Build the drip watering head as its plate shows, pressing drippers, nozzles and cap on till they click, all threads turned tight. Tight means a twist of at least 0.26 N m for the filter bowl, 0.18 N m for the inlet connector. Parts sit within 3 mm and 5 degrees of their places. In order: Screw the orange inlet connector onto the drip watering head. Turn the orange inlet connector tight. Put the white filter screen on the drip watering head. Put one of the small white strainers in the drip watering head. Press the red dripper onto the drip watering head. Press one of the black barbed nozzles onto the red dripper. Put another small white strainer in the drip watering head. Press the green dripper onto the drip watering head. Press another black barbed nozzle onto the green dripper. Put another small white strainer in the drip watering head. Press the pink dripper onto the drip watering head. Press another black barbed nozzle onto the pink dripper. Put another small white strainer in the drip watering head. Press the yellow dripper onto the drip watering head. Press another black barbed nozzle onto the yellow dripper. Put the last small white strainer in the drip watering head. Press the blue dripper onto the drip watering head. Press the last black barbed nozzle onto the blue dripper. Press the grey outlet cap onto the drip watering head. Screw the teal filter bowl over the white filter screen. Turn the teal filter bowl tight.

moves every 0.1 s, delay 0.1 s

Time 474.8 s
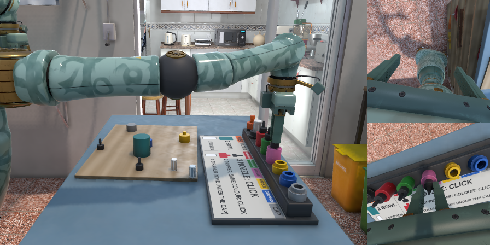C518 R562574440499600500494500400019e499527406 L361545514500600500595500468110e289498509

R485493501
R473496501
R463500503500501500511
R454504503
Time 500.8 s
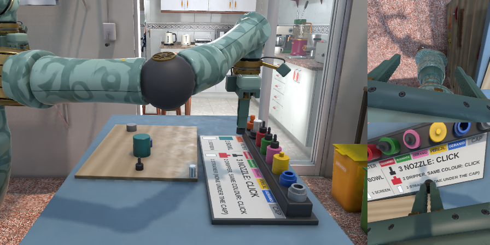C518 R542563434499600500502500400007e497526380 L361545514500600500595500468110e289498509

R546501481
R538505484e506499527
R526509489e503498519
R516510494
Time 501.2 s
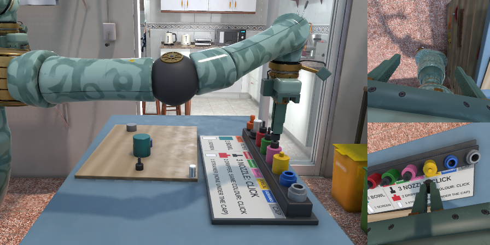C518 R560564426499600500502500400007e499527391 L361545514500600500595500468110e289498509

R507508498500500499500
R502503500
hold
hold
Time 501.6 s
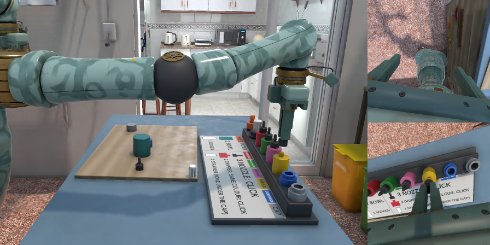C518 R563567425500600500502500400007e499527394 L361545514500600500595500468110e289498509

hold
hold
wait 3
R500504500
R500507500
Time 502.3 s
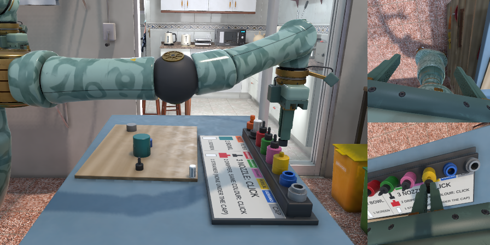C518 R563567425500600500502500400007e499527394 L361545514500600500595500468110e289498509

R500509499
R500508499
R499510500
R499512500
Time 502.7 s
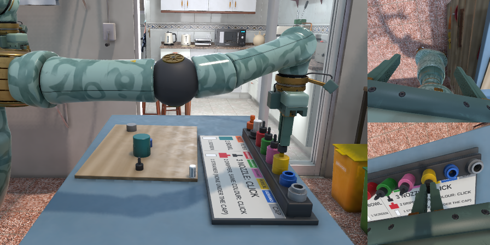C518 R563571425500600500502500400007e499528393 L361545514500600500595500468110e289498509

R500513500
R500515500
R500518500
R500520500
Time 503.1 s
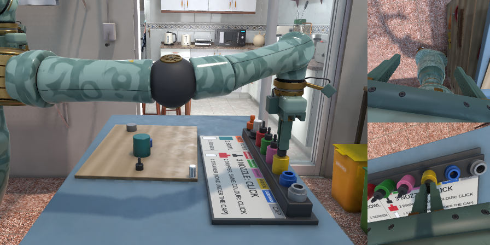C518 R563573425502600501502501400008e499528392 L360545513500600500595500468110e289498509

R501520500
R502517500
R502513500
R502509500
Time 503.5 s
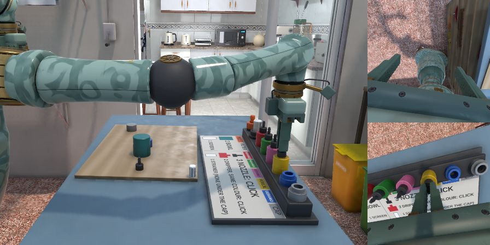C518 R562574425501600501502501400007e499529391 L360545514500600500595500468110e289498509

R501508500
hold
hold
hold
R501503500
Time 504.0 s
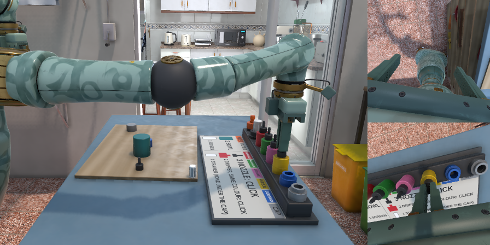C518 R562574425501600501502501400007e499529391 L360545514500600500595500468110e289498509

R501499500
R501498500
hold
R501498500
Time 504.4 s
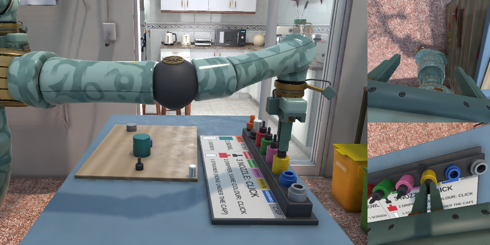C518 R563574425499600500502500400007e499528392 L361545514500600500595500468110e289498509

hold
R500500500500500500500
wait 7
R500500500500500500512
hold
hold
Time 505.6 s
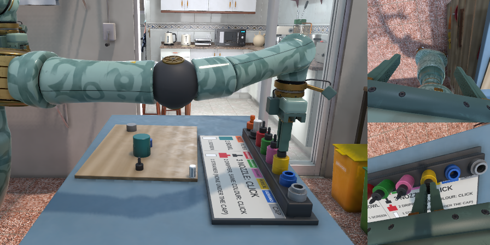C518 R563574425499600500502500400013e499528392 L361545514500600500595500468110e289498509

hold
hold
R498493500
R495483500500500499500
R484481502
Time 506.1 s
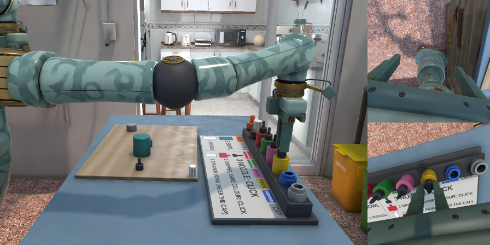C518 R562573425499600500502500400019e499528392 L361545514500600500595500468110e289498509

R469486505500500500511
R456495507500500500500
R448502508
R444508509
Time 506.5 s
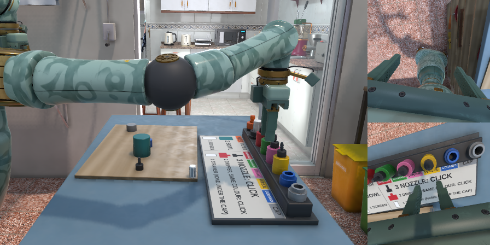C518 R551567427501600500502500400030e497526381 L361545514500600500595500468110e289498509

R443512509
R444515509e490500477
R445518508e492503483
R452522507e494504488
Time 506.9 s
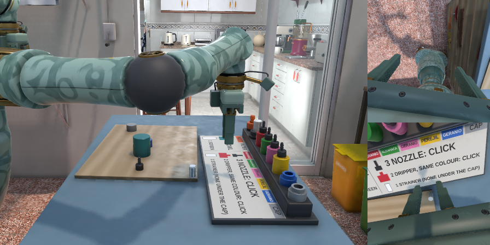C518 R528572431501600500502500400030e492525368 L361545514500600500595500468110e289498509

R462525506e496503492
R474524505500500501500e499504498
R485521502
R494514501
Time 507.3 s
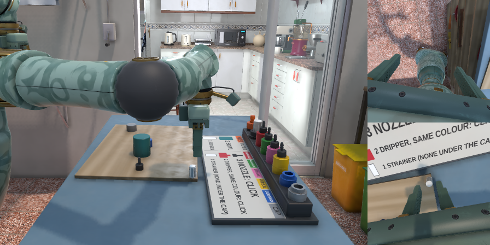C518 R511582434501600500502500400030e490526364 L361545514500600500595500468110e289498509

hold
R499500500
hold
hold
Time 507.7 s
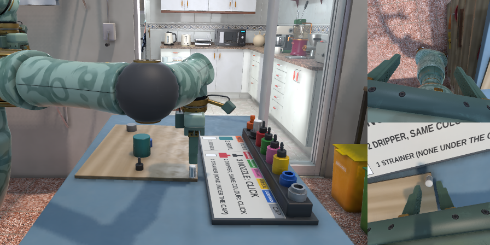C518 R510586434500600500502500400030e490527364 L361545514500600500595500468110e289498509

R500504499
R500511499500500500495
R499514500
R499511500
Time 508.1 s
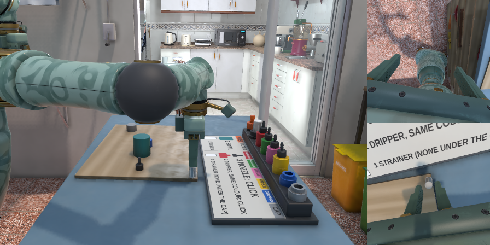C518 R510589434500600500502500400025e490527364 L361545514500600500595500468110e289498509

R499506499
R500502499
R500500500
R500500500500500500488
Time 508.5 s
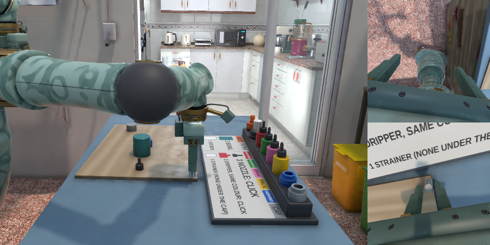C518 R510591434500600500502500400025e490527364 L361545514500600500595500468110e289498509

hold
hold
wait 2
R500498500
R501490499
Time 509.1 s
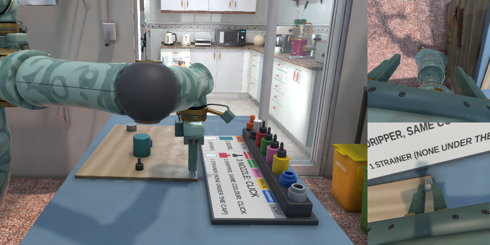C518 R510591434500600500502500400016e490527365 L361545514500600500595500468110e289498509

R503481498
R511474494
R520470491
R530472486
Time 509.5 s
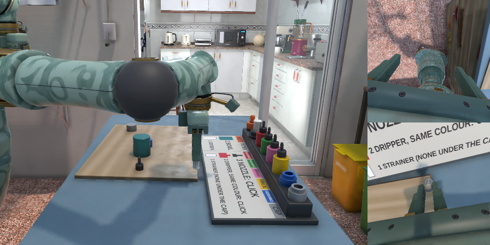C518 R513583432500600500502500400016e490526364 L361545514500600500595500468110e289498509

R538476483
R543481480e502498504
R545485480500500500500e503501506
R545488480
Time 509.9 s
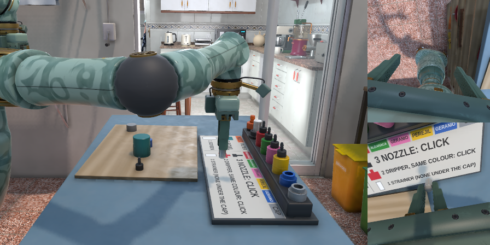C518 R529573425500600500502500400016e490524364 L361545514500600500595500468110e289498509

R546489479
R547491479
R546493480
R541497482
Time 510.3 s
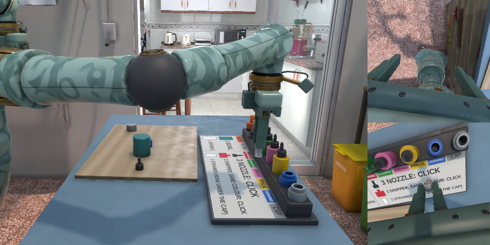C518 R549568416499600500502500400016e493524370 L361545514500600500595500468110e289498509

R534502484
R524507489
R515509493
R507507497
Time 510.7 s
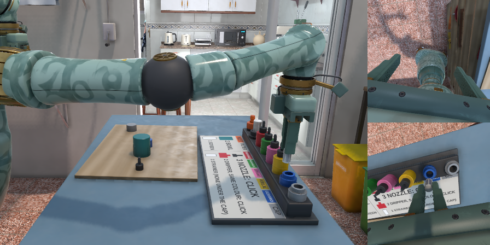C518 R562570411499600500502500400016e497526381 L361545514500600500595500468110e289498509

R503502499500500499500
hold
R500499500
R499501500
